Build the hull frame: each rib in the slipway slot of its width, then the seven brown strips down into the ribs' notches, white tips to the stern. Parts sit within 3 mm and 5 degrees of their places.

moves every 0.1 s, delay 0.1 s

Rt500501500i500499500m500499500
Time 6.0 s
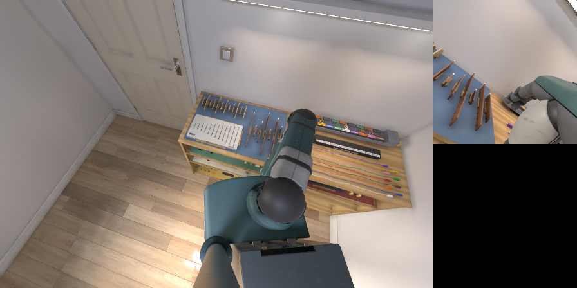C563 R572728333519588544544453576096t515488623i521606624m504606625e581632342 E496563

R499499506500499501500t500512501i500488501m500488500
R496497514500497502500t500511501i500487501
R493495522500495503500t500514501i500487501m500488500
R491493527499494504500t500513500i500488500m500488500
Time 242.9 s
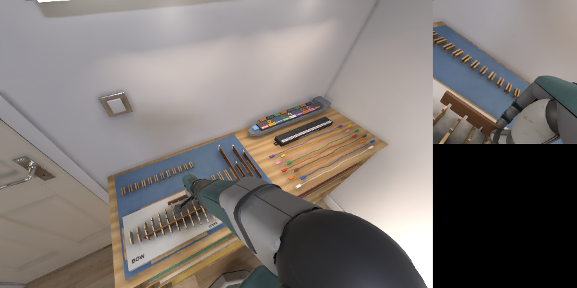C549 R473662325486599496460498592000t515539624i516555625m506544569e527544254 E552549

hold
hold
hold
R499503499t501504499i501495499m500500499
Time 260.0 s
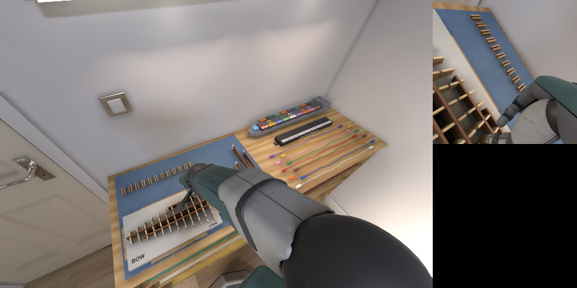C549 R479656325521597492432520571003t515533624i516561625m507542572e528544254 E552549

R534501534493475483500m499501501
R534501534492474485500m499501501
R534501533491474487500m500501501
R534502533491474489500
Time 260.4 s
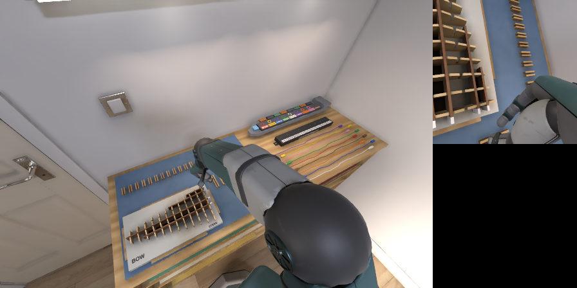C549 R493656339547588495420544541004t515533624i516561625m506543573e528551266 E552549

R535502533492474491500
R535501533492474493500
R535500532492474495500
R535501531493474496500
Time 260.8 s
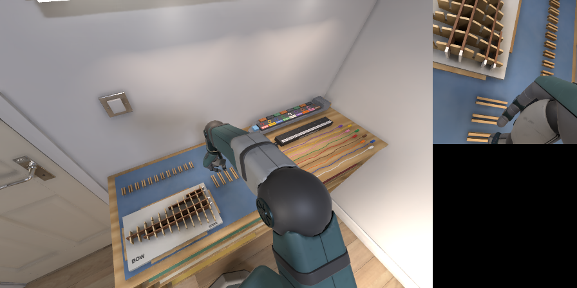C549 R509657355559581506419559500004t515533624i516561625m507544574e530564280 E552549

R534503530494476498500
R532505528495478499500
R526510523496482500500
R519514518498486500500
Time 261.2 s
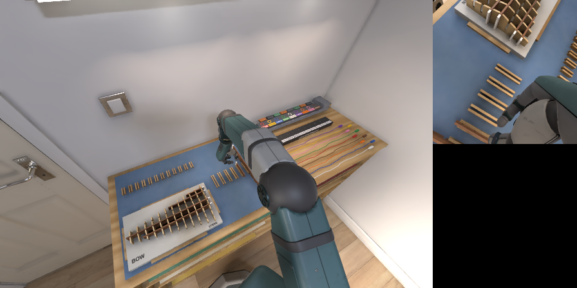C549 R523658368557580519426560469004t515533624i516561625m507544574e535575289 E552549

R511515510499492500500
R504512504
R500507501500499500500
hold
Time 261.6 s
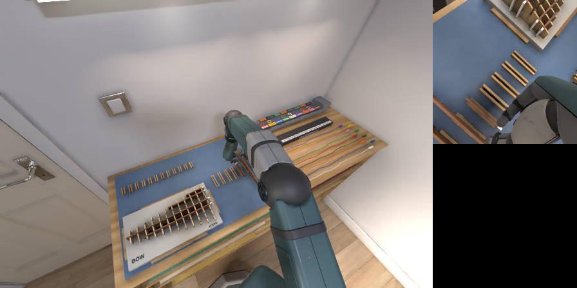C549 R527664372555581523430559461004t515533624i516561625m507544574e536580292 E552549

R500500499
hold
hold
R499503505
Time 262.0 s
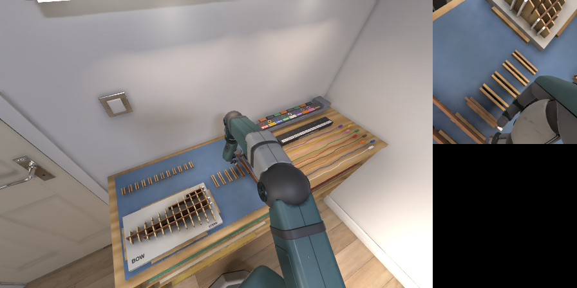C549 R527664372555581523430559460004t515533624i516561625m507544574e536580292 E552549

R499508510
R498513515
R498515517
R499518512
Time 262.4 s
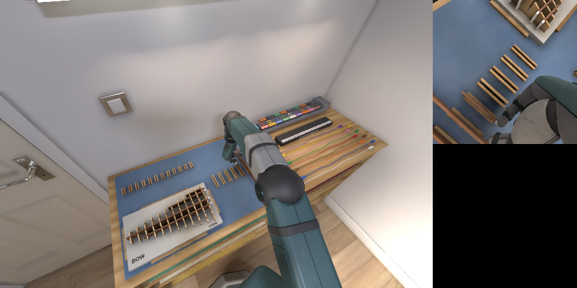C549 R526668376555581523430559460004t515533624i516561625m507544574e535590295 E552549

R502520505
R506514492
R510505481
R512499475
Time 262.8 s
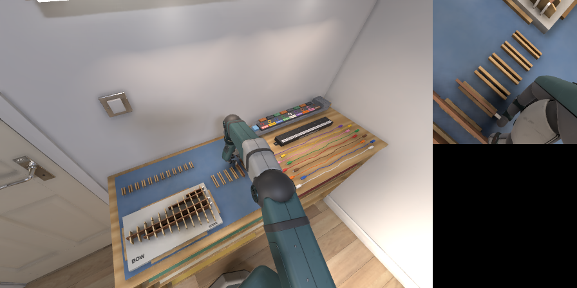C549 R527675376555581523430559460004t515533624i516561625m507544574e536588295 E552549

R512499474
R512500475
R512499475
R510499479
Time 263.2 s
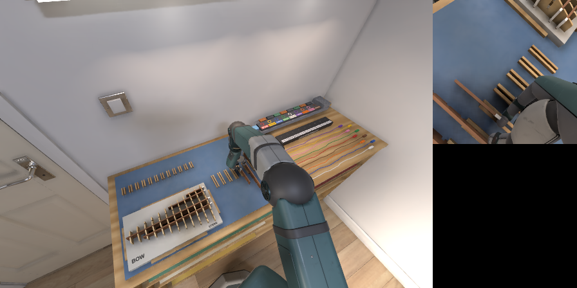C549 R532674366554581523430559460004t515533624i516561625m507544574e538575290 E552549

R508499484
R506500489
R503500492t500499500i500501500
R495500494
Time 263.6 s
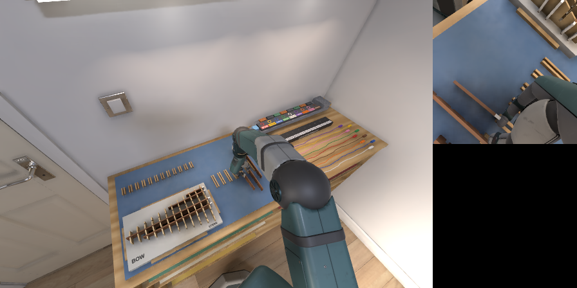C549 R536674360554581523430559460004t515533624i516561625m507544574e540570287 E552549

R488500494
R492500491
R501499488
R508499484
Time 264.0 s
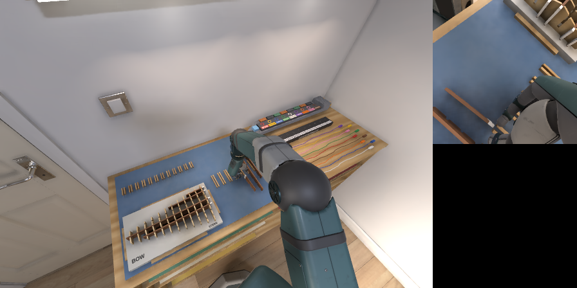C549 R533674357555581523430559460005t515532624i516561625m507544574e538569286 E552549

R510500483
R510502486
R508505491
R504506495
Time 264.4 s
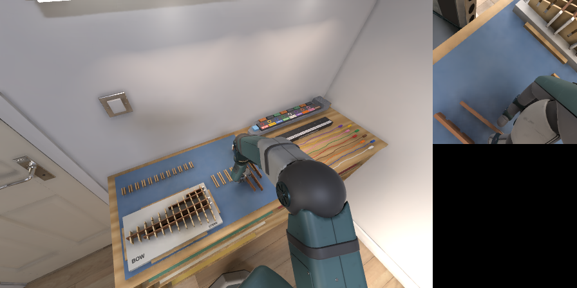C549 R537675351554581523430559460005t515532624i516561625m507544574e540564283 E552549

R501505498t500505500i500495500
R500503499
R500502500i500495500
R500502500t500504500i501495500
